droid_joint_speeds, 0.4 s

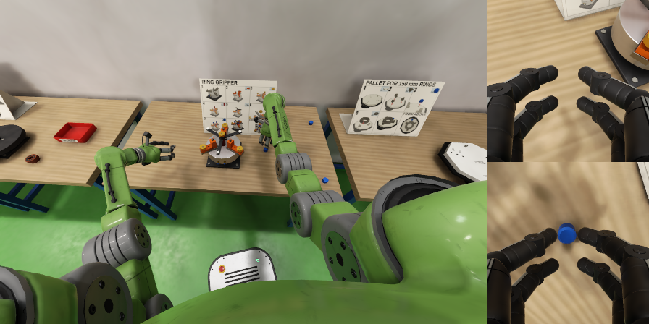R joints 6 35 23 42 44 -125 83, 646 -260 66, 0 0 -100, 70 -71 0, 20, tips 19 -18 147, 18 18 146, -18 18 147, -18 -18 147. L joints 20 -16 97 9 67 -77 44, 641 229 141, 61 -46 -64, -60 -80 0, 19, tips 18 18 147, 18 -18 147, -18 -18 147, -18 18 146. Torso joints 757. Base. Camera 104 -14 742, 55 -12 -83, -21 -98 0

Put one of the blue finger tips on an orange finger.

[0.00, 0.02, -0.13, -0.02, -0.12, 0.20, -0.12, 0.84, 0.000, 0.000, 0.000, 0.000, 0.000, 0.000, 0.000, 0.000, 0.000, 0.000, 0.000, 0.000, 0.00, 0.00, 0.00, 0.00, 0.00, 0.00, 0.00, 0.84, 0.000, 0.000, 0.000, 0.000, 0.000, 0.000, 0.000, 0.000, 0.000, 0.000, 0.000, 0.000, 0.000, 0.000, 0.000, 0.000]
